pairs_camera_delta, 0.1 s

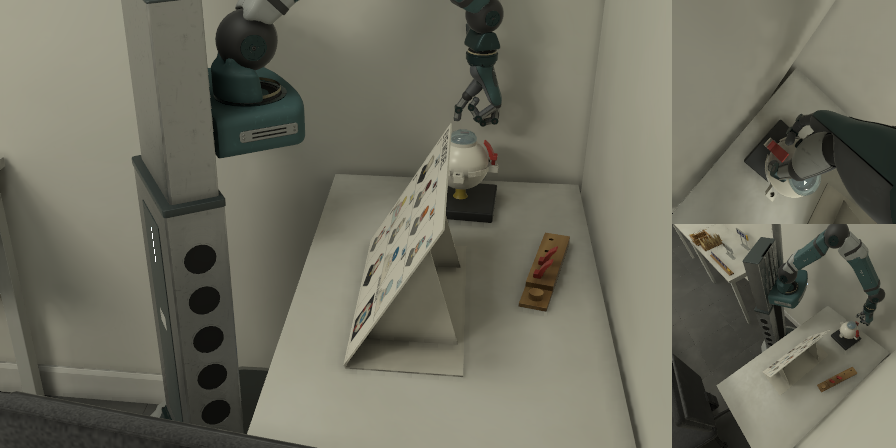R 273 -225 1920, -57 65 49, 79 60 13, 3, tips 18 37 124, 23 70 99, 5 40 64. Base. Camera 887, -2 -88 -47

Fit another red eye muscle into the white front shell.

position x=+11 y=-4 z=-38 rotation rx=-0.1 ry=-5.4 rz=-2.9 grip=-1 thumb thumb_x=+0 thumb_y=+1 thumb_z=+0 index index_x=+0 index_y=+0 index_z=+0 middle middle_x=+0 middle_y=+0 middle_z=+0 | base forward=+0 left=+0 turn_left=+0.0
